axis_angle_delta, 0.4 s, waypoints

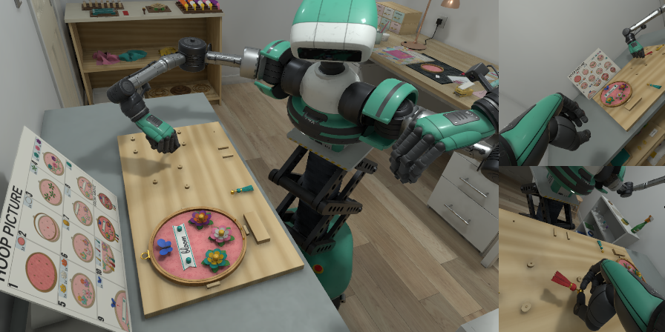R 532 -257 882, 0 0 -100, -51 86 0, 0, tips 17 35 106, 19 55 108, 7 44 64, -10 43 57, -22 41 52. L 440 382 1157, 20 -16 -97, -77 59 -26, 12, tips 15 -33 125, 21 -60 125, 4 -60 126, -12 -61 122, -28 -63 109. Base. Camera 969 501 1504, -58 -53 -61, -71 70 6

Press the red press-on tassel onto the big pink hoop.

right position: 0.6 10.7 0.0; rotation: 0.03 -0.01 -1.00 15.8; gripper: 0.0; thumb: 0.1 0.8 -0.4; index: 0.1 -0.6 -0.4; middle: 0.0 0.0 -0.1; ring: -0.1 0.0 -0.2; little: 0.0 0.0 0.0
left position: 0.0 0.1 0.0; gripper: 1.2; thumb: 0.0 0.0 0.0; index: 0.0 0.0 0.0; middle: 0.0 0.0 0.0; ring: 0.0 0.0 0.0; little: 0.0 0.0 0.0
base: 0.0 0.0 0.0
